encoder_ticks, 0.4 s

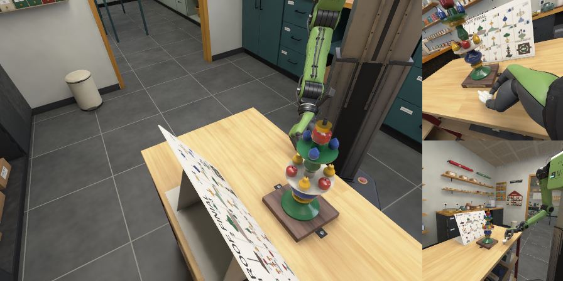R joints -24 7 83 1 70, 371 -185 826, 55 53 -64, 69 -72 0, 6, tips 15 31 124, 16 60 126, 7 44 74, -10 40 66. Torso joints 890. Camera 975 -286 1403, -68 -28 -67, -31 95 -8
1772,2127,2987,2056,2849,6,15,31,124,16,60,126,7,44,74,-10,40,66,890

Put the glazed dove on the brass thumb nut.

1759,2132,3024,2033,2853,0,17,46,120,18,47,120,7,44,69,-10,40,61,890
